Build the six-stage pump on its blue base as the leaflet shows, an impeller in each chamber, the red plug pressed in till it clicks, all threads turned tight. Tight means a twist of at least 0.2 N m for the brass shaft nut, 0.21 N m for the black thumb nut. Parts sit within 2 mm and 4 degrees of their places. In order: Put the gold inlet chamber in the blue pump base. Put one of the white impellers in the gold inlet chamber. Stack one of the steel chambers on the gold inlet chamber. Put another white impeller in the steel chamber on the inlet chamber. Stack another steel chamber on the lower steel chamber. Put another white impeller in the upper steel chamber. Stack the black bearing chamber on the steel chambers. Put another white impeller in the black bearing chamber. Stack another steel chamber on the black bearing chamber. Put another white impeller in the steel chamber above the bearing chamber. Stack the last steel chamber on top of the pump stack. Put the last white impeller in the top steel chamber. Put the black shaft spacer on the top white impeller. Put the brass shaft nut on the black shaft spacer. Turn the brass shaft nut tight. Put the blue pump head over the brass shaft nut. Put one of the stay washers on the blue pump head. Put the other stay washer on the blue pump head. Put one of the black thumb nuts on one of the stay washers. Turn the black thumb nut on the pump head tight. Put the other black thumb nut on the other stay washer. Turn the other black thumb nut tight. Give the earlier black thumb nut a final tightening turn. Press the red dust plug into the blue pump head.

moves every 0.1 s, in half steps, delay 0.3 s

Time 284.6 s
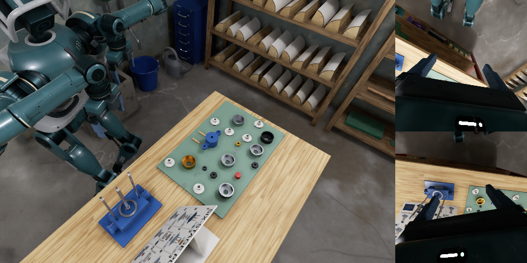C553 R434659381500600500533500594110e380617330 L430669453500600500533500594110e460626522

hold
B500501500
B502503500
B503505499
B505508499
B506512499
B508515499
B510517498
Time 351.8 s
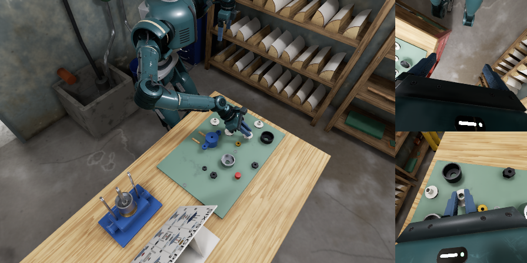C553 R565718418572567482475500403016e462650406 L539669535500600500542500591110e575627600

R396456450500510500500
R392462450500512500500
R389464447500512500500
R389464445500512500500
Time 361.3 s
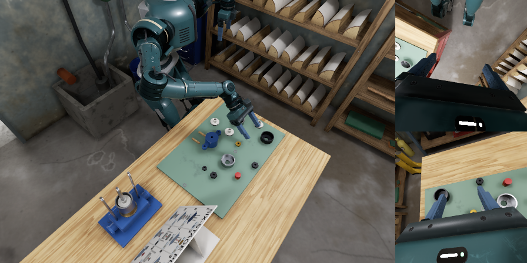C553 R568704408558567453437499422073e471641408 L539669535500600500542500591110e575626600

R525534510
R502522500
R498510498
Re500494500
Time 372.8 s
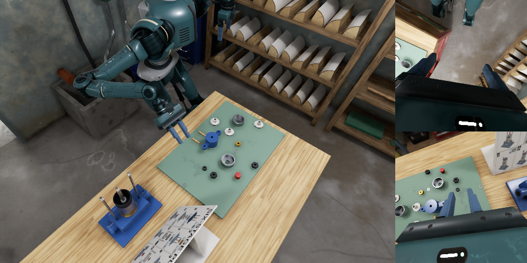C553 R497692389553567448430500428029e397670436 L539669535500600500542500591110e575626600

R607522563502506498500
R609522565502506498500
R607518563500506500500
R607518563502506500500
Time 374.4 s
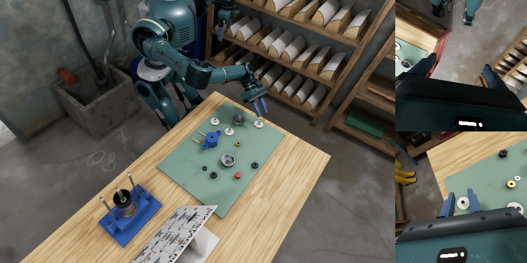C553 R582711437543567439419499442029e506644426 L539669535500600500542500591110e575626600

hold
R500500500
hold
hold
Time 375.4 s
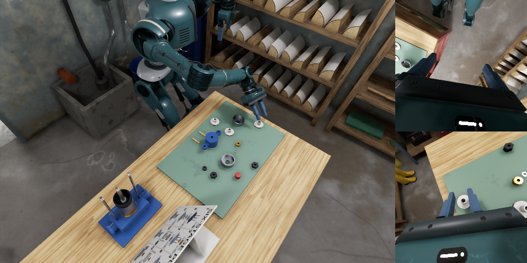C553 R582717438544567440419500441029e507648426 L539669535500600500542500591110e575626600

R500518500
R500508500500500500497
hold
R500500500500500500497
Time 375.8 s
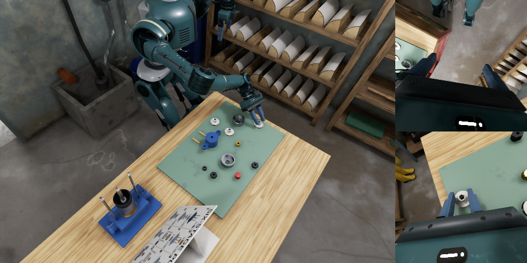C553 R582726438545567440420499440029e508654427 L539669535500600500542500591110e575626600

hold
R500500500500500500497
hold
R500500500500500500497
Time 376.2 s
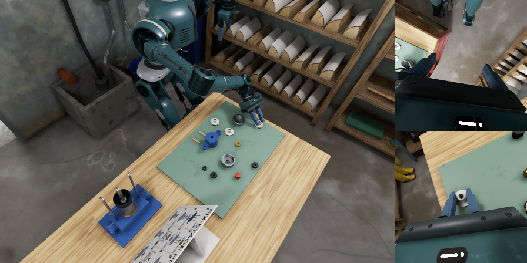C553 R582727438545567440420500440023e509654427 L539669535500600500542500591110e575626600

hold
R500500500500500500497
hold
R500500500500500500497
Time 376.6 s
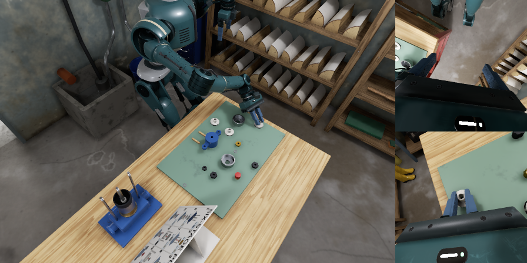C553 R582727438545567440420500440017e509654427 L539669535500600500542500591110e575626600

hold
hold
R500484500
R500462500
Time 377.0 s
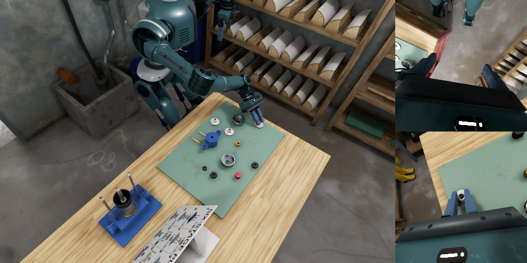C553 R582727438545567440420500440016e509654427 L539669535500600500542500591110e575626600

R498428498e488454489
R487406493e479440483
R456412476500498500500
R422434456500496502500
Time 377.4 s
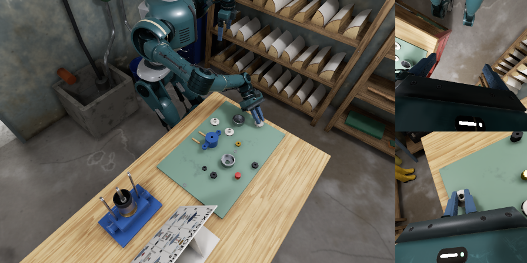C553 R582721438545567441420500440015e507649426 L539669535500600500542500591110e575626600

R399448439500496500500
R391460437500494500500
R389466437500494500500e357488450
R389468437500494502500e345498462
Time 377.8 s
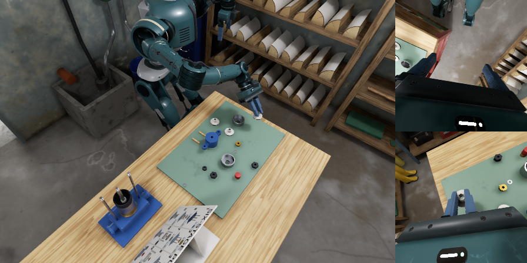C553 R574706433546567441421499438015e497641419 L539669535500600500542500591110e575626600

R387466436e333514475
R387468436500496500500e325534496
R389468437500494500500e316556517
R389466437500494500500
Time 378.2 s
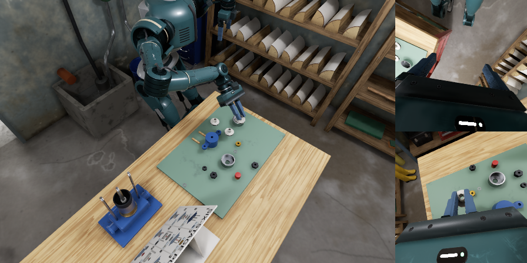C553 R550698420548567444424500435015e467638408 L539669535500600500542500591110e575626600

R387466436500494500500
R389468437
R389468437500496502500
R388468434498494502500e407570594
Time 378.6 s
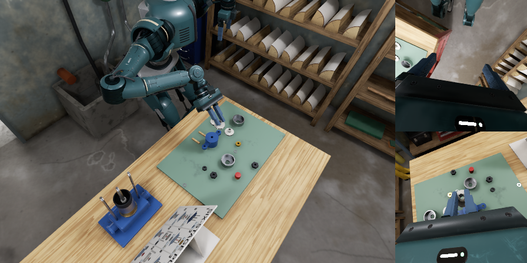C553 R524689405551567447428500431015e419654415 L539668535500600500542500591110e575626600

R388466434498494502500e432560587
R389466437500494500500e448542577
R389466437500494500500e461528563
R389468437500494502500e473520547
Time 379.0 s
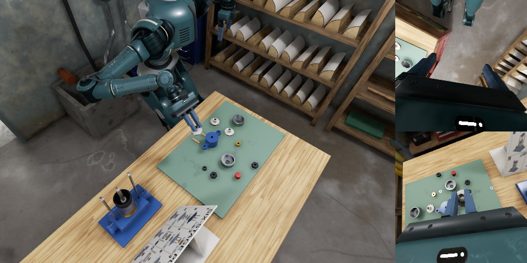C553 R503683393553567448430500429015e402666429 L539669535500600500542500591110e575626600

R389468437500494502500e485514531
R390468435e492508519
R391470429498496500500e497500505
R396474426498494502500e502492490
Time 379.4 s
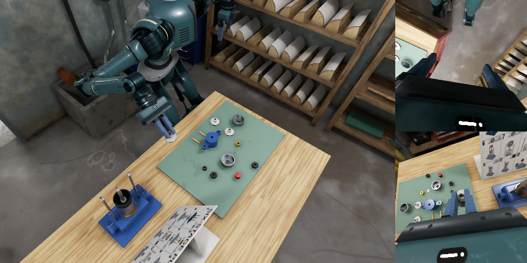C553 R476675378556567451434500425015e393674444 L539669535500600500542500591110e575626600

R399480418e507484479
R404484413500498502500e514476466
R411490413e520470457
R421494415e524468454
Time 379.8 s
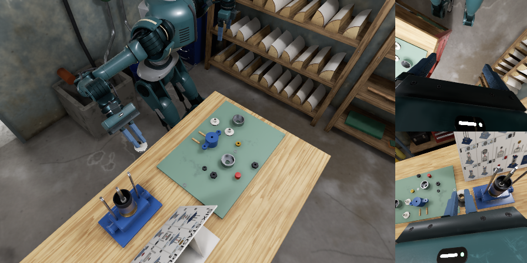C553 R456670365557567453436500423015e392674445 L539669535500600500542500591110e575626600

R443498434
R468500458
R485500476
hold
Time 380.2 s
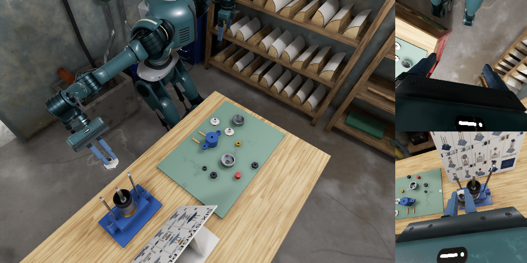C553 R435667345558567454438501422015e397667434 L539668535500600500542500591110e575626600

hold
R500500500
R500500500500500500500
hold
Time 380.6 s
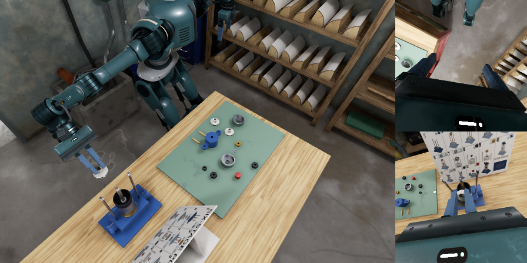C553 R432667341557567454437500422015e399665433 L539669535500600500542500591110e575626600

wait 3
R513500488
R530502474
R550504458
R560504452500498500500
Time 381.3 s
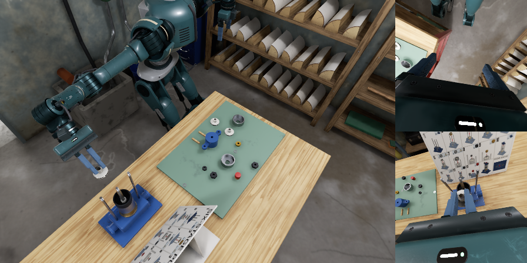C553 R432667341557567453437500422015e399665433 L539669535500600500542500591110e575626600

R549508462e532488468
R528514477
R510520490
R505524497
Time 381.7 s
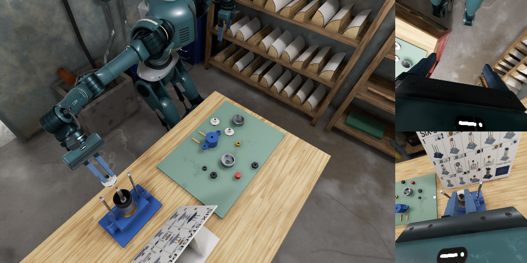C553 R443668332558568454438500421015e405661425 L539669535500600500542500591110e575626600

R500526500
R500526500
R500526500
R498530500
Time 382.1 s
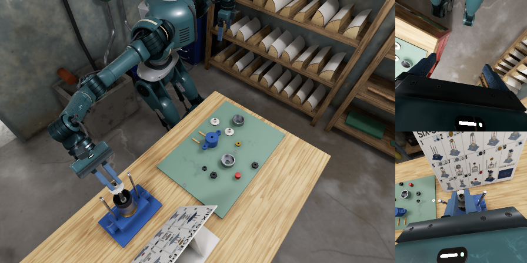C553 R445673330558568454438500422015e405662425 L539668535500600500542500591110e575626600

R498542500
R500556500e495522511
R500564500e495524511
R500562500e498522510
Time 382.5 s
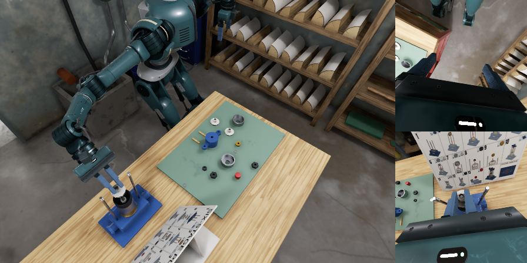C553 R445679330558567454438500422016e404664426 L539668535500600500542500591110e575626600

R500544500
R500526500
R500510500
R500504500
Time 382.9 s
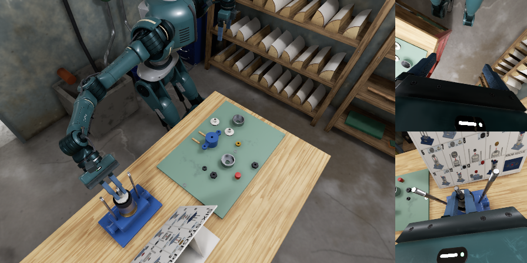C553 R445690330558567454438500422016e404667428 L539668535500600500542500591110e575626600

hold
hold
R500502500500500500509
hold
R500502500
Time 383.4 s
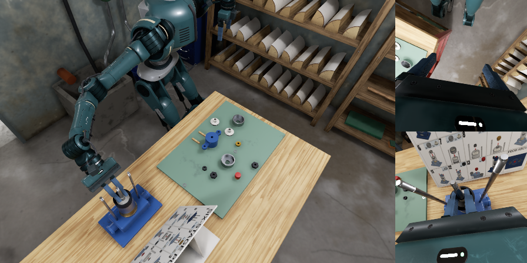C553 R445694330558567454438500422015e404668429 L539669535500600500542500591110e575626600

hold
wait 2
R490488508
R480474518
R462456533
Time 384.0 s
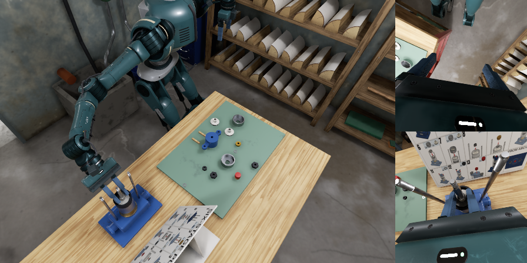C553 R445694330558567454438500422024e404668429 L539669535500600500542500591110e575626600

R455442547
R479444569e463510547
R515458589e463522555
R551480595502502500500e466524560
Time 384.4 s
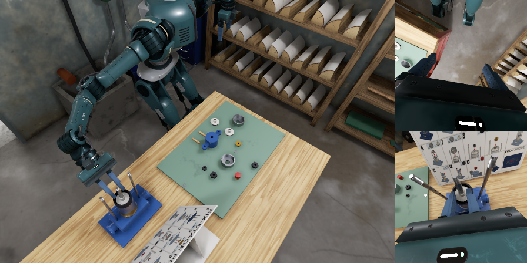C553 R441689334558567454438500422024e400668432 L539669535500600500542500591110e575626600

R576498591502506500540e472518553
R594512576500514498540e481514541
R603522564500522498540e491506521
R609528547500530498540e503498495
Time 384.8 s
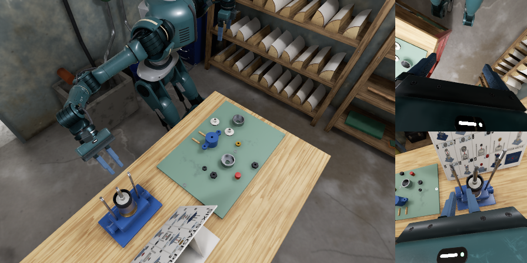C553 R444680353557568453437499423024e391672446 L539668535500600500542500591110e575626600

R611532535500536500500e516488467
R613534527500540498500e532482439
R613536527500542498500e551476417
R609534526500544498500e569464401
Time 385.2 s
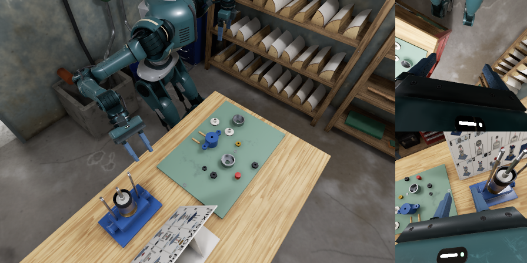C553 R466684365547567443423499436056e391672446 L539668535500600500542500591110e575626600

R607532526500542498500e594444390
R605532525500542498500e617426389
R601532524500540500500
R597528524500540500500
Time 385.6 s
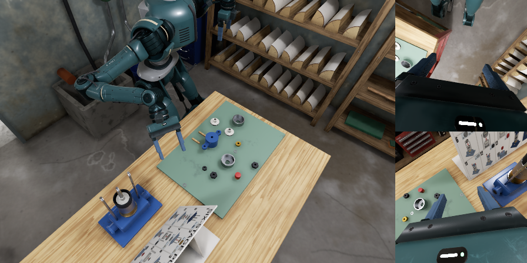C553 R489692371528567431407499462073e406664425 L539669535500600500542500591110e575626600

R596530527500540500500e673426442 Le500500500
R602534529500540498500
R608540532502540498500
R604538529500538498500
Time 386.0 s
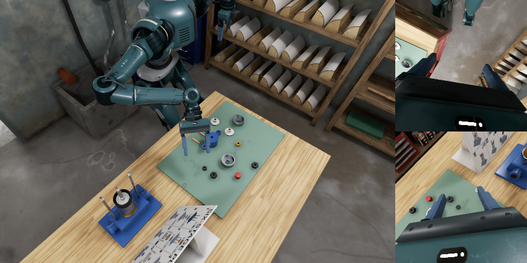C553 R508698375509567426401499487073e429649410 L539668535500600500542500591110e575626600

R594546531500534500500
R565548522502524500500
R532540511
R508526502500502498500
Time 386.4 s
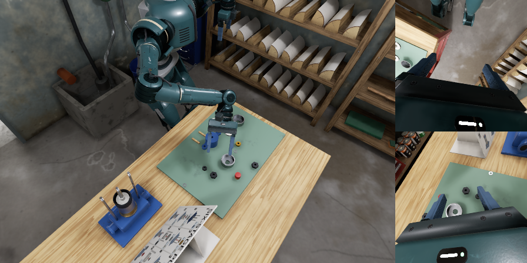C553 R529705381487567427401499517073e468643407 L539669535500600500542500591110e575626600

R500512500
R502504500
hold
hold
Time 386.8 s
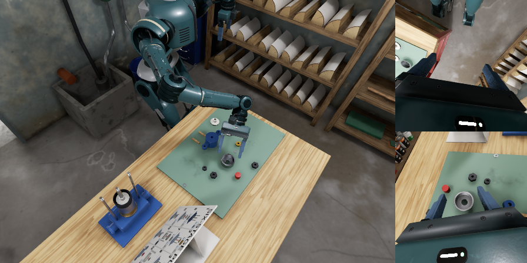C553 R538714384478567429404499529073e482647411 L538668535500600500542500591110e575626600

hold
hold
R500516500
R500532500
R500546500
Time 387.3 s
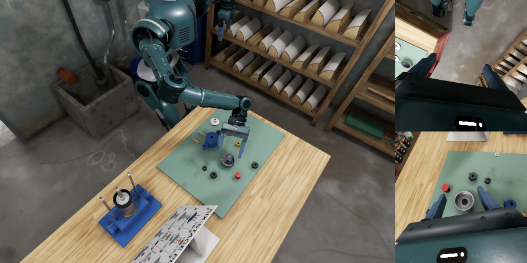C553 R538714384479567429404499528073e483648411 L539669535500600500542500591110e575626600

R500548500
R500542500e511516505
R500532500e511508506
R500518500
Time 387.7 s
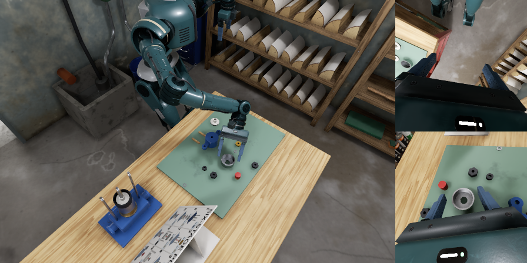C553 R538722384479567429404499528073e484650411 L539669535500600500542500591110e575626600

R500508500500500500460
R500506500500500500460
R500500500500500500460
R500498500500500500460
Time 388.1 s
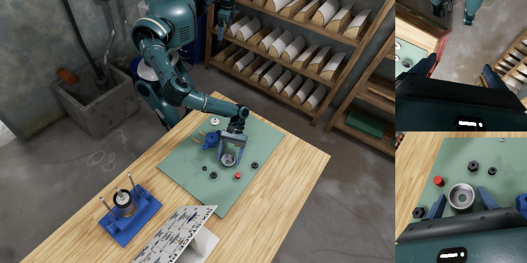C553 R538727384479567429404499528073e486653412 L539668535500600500542500591110e575625600

R500498500500500500490
R500498500500500500490
R500498500500500500490
hold
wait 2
